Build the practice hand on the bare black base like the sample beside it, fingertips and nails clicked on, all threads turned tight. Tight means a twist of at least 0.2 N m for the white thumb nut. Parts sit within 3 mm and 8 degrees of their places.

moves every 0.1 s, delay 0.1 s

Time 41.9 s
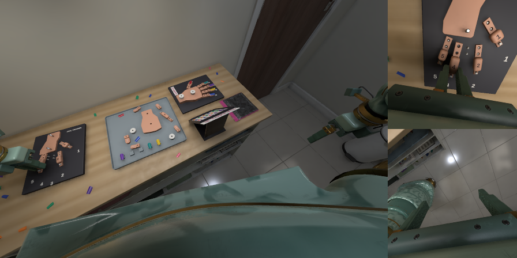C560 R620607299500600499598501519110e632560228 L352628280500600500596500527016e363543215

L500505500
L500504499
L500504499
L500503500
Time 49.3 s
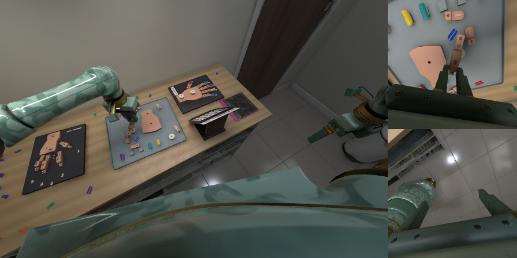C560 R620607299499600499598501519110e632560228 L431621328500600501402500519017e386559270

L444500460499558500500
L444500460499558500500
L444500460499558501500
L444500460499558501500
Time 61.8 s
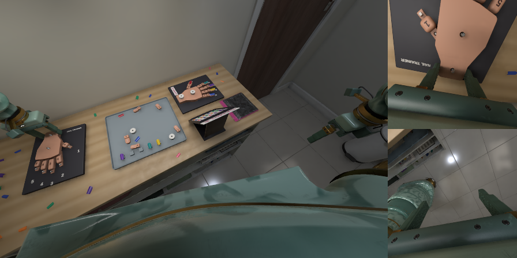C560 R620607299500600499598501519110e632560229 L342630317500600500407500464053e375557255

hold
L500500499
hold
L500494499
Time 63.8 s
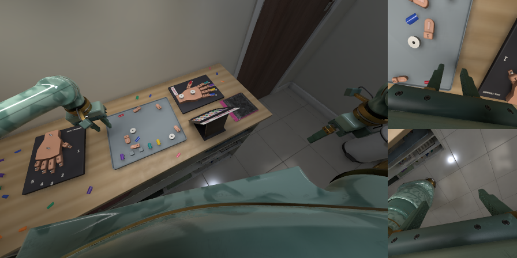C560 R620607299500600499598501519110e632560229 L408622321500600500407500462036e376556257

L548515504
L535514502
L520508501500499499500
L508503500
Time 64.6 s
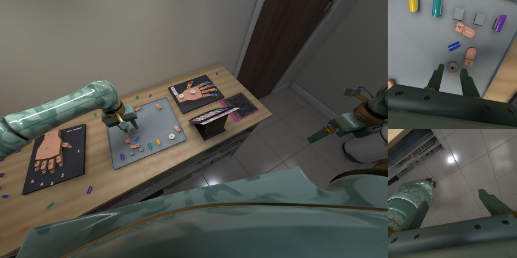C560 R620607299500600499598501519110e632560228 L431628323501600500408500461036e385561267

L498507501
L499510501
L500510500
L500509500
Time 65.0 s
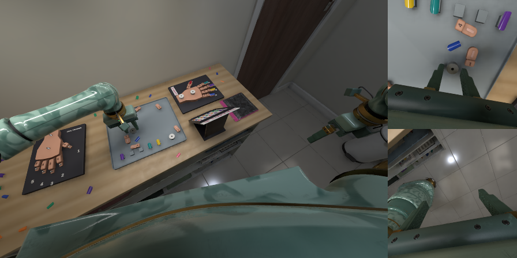C560 R620607299500600499598501519110e632560228 L430632323501600500408500461036e386563267

L500507500
L500505500
L500503499500500501464
hold
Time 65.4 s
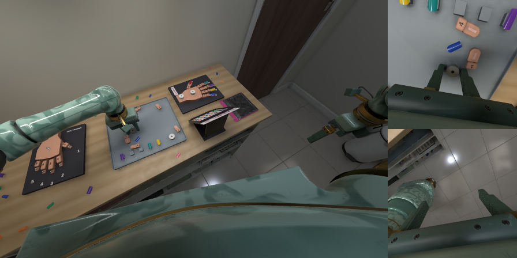C560 R620607299500600499598501519110e632560228 L430634323500600500408500461036e387564267

L500500500
hold
L500498500
L500488500
L499478499
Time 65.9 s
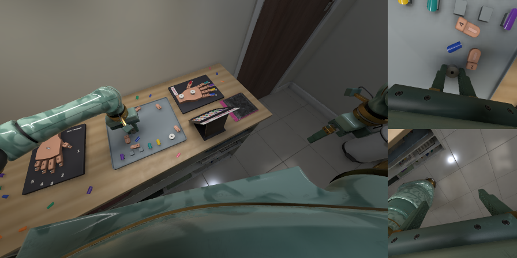C560 R620607299500600499598501519110e632560228 L430634323500600500408500461026e387564267

L497477499500499499500
L493482498500496500500
L482483495500488500500
L469484490500479500500
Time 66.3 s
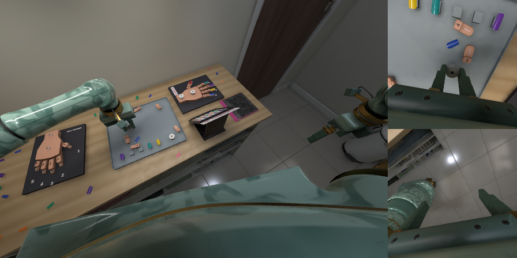C560 R620607299500600499598501519110e632560228 L428625323500600500410500457026e382558265

L456489486500471500500
L447496484500465500500
L441499483500461500500
L439500482500460500500
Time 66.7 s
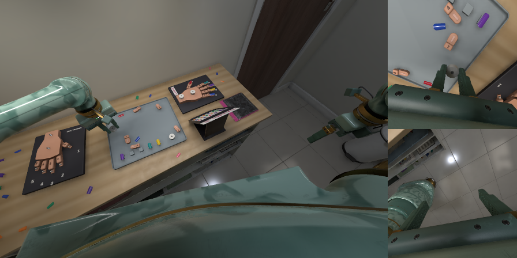C560 R620607299499600499598501519110e632560229 L408622317500600500438500422026e373553252

L440499482500460500500
L440500482500460500500
L440500482500460501500
L440500482500460501500
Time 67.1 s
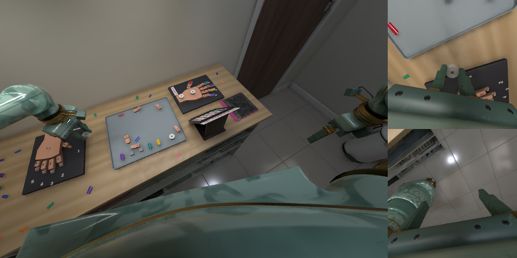C560 R620607299499600499598501519110e632560229 L382622310501600500493500400026e367549239

L441499483500461500500
L443499484500463500500
L451501486500468501500
L462503488500475501500
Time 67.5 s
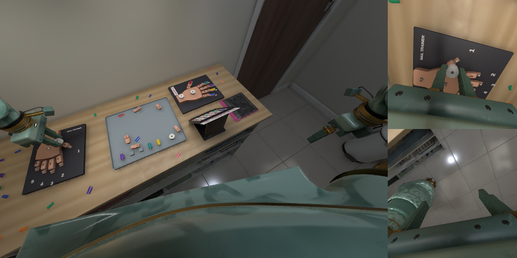C560 R620607299499600499598501519110e632560229 L360622304501600500542500409026e365547234

L477503493500484501500
L489503497500492501500
L496502499
L499502499
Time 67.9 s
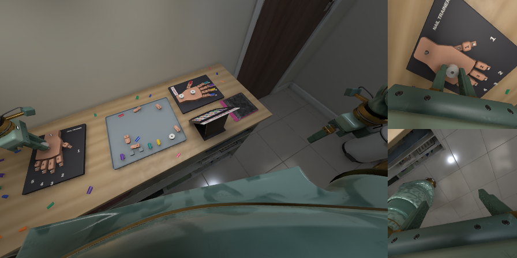C560 R620607299500600499598501519110e632560229 L349623301500600500565500424026e365547233

hold
hold
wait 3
L501499500
hold
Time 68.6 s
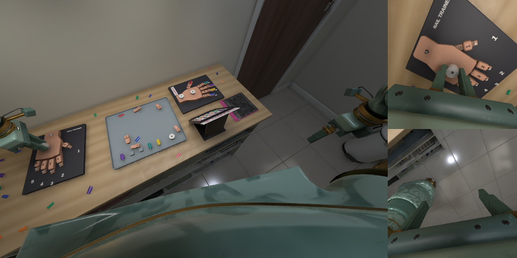C560 R620607299500600499598501519110e632560229 L349624301500600500565500424026e365547233

hold
L500500500
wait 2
L500502499
L499504499
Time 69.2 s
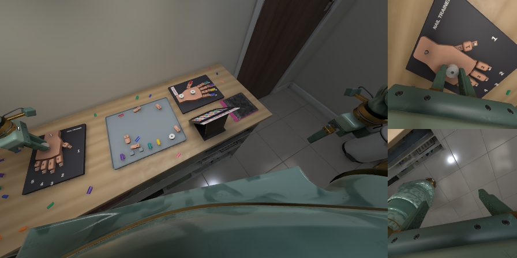C560 R620607299500600499598501519110e632560229 L349624301500600500565500424026e365547233

L499505499
L500505499
L500505499
L500504500
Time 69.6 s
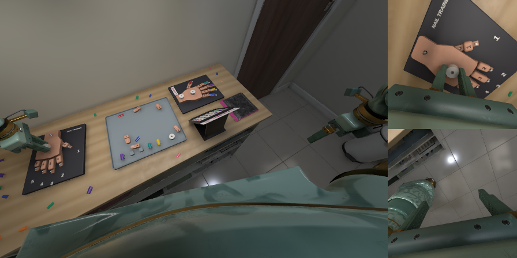C560 R620607299500600499598501519110e632560229 L349626301500600500565500424026e365548233

L500503500
L501501500
hold
hold
L501501500500519499500e500498501
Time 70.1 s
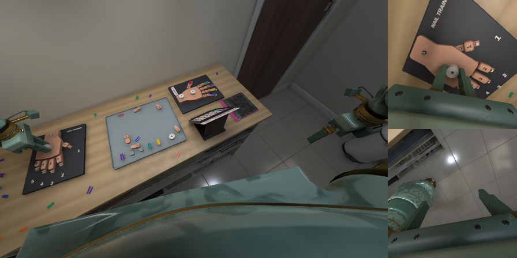C560 R620607299500600499598501519110e632560229 L349627301500600500565500424026e365548234

L501502500500539499500
L501502500500551500500
L501502500500555499500
L501502500500557499500
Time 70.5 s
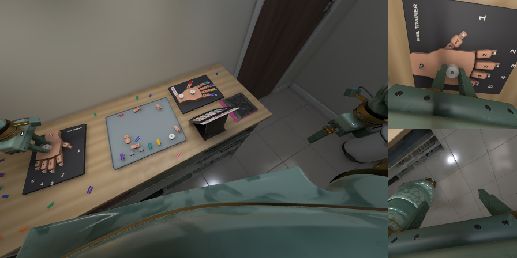C560 R620607299500600499598501519110e632560229 L349627301500600500514500401026e365548234

L501502500500558500500
L500502500499558500500
L500502500499558500500
L500502500499558500500
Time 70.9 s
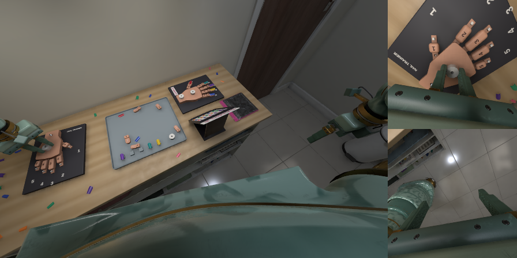C560 R620607299500600499598501519110e632560229 L349627300500600501436500423026e365549233

L500502500499558500500
L500502501499558500500e501500501
L500502501499558500500
L500502501499558500500
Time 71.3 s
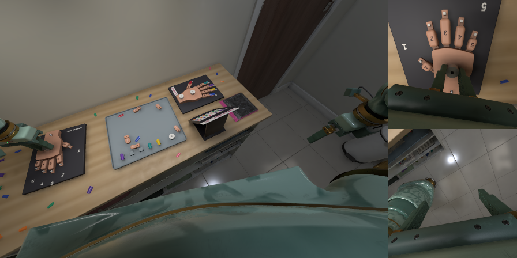C560 R620607299500600499598501519110e632560229 L348627300500600500400500507026e366550233

L500502501500558500500
L500502501500558500500
L500502501500558500500
L501502501500558500500
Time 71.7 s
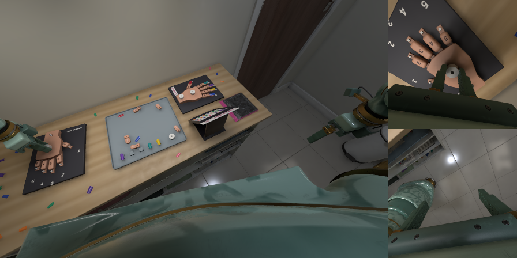C560 R620607299499600499598501519110e632560229 L348627300500600500431500572026e366551233

L501502501500557500500
L501502501499557500500
L501502501499558500500e500500502
L501502501499558500500
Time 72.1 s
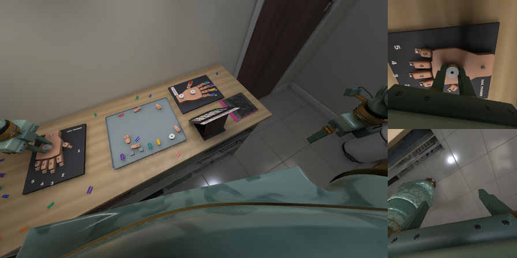C560 R620607299500600499598501519110e632560229 L348627301500600500517500599026e366552233

L501502501499558500500
L501502501499558500500
L501502501499558500500
L501501501499554500500
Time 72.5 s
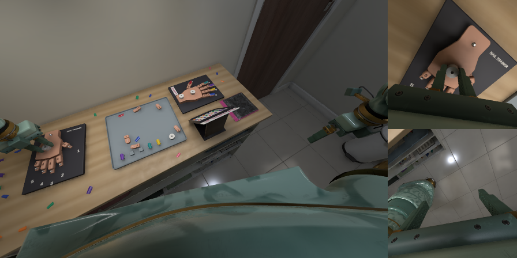C560 R620606299500600499598501519110e632560229 L348627301500600500579500562026e366552233

L501501501500547500500
L500501501500529500500
L500501500500512500500
hold
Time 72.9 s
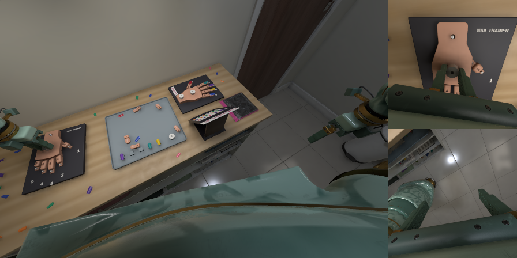C560 R620606299500600499598501519110e632560229 L348627300500600500599500511026e366553232

hold
L500501501500479500510
L500501501500458500508
L500501500500446500500
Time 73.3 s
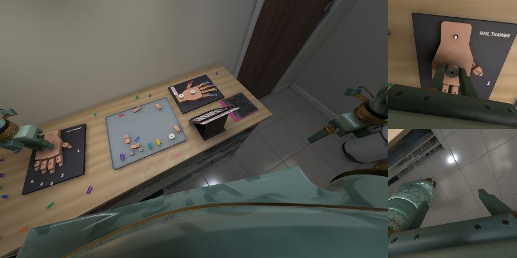C560 R620606299500600499598501519110e632560228 L349627301500600500592500539034e366553233

L500499499500441500500e499494501
L500499499501439501500
L500499500501439501500
L501500500500439500500
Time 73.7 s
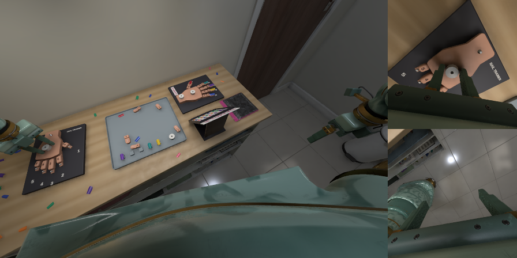C560 R620607299500600499598501519110e632560229 L349627300500600500539500592034e366552233

L500500500500439500500
L500500500500439500500
L500499500500439500500
L501499500500439500500
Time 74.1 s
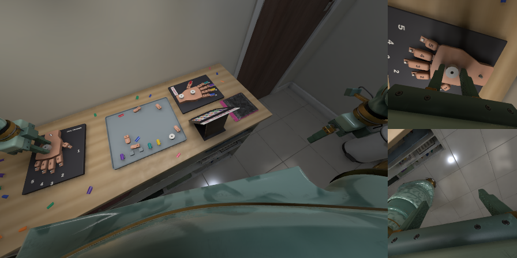C560 R620607299500600499598501519110e632560229 L349627301500600500443500582034e366551233

L501500499501439500500
L500500499501439500500
L500500499500439500500e499495502
L500500500500439500500
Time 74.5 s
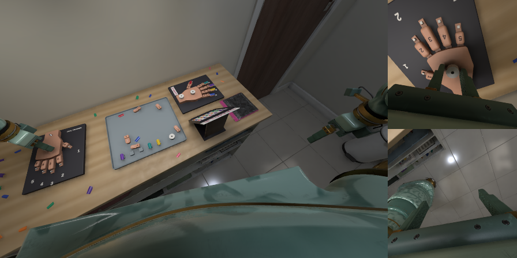C560 R620607299500600499598501519110e632560229 L349627300500600500400500507034e366550233

L500499500500439500500
L500499499500439500500
L500499500500439500500
L500500500500439500500
